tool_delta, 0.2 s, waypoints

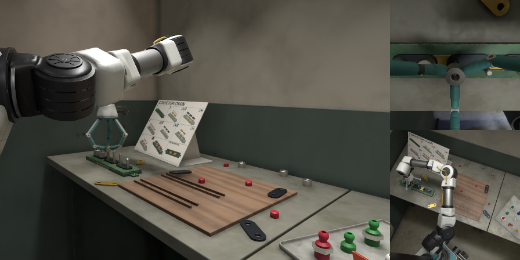R -344 243 1067, 0 100 0, 22 0 -97, 23, tips 0 -18 166, 16 9 167, -16 9 167. Base. Camera 285, 0 13 99, 100 -2 0

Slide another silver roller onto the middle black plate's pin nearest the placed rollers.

R499500522500500500485t500505497i493496497m507496496 B500500500
